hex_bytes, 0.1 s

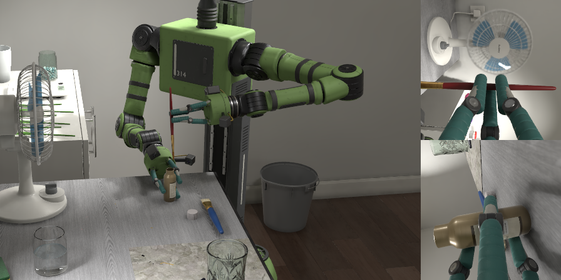R -73 857 1767, 37 24 -90, -54 84 0, 46. L -71 640 1765, -95 7 -31, 9 -87 -48, 13. Camera 895, 1 37 93, 100 -4 0

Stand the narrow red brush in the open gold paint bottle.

800800800800800800AB58197C980E8057CC7F7FF6
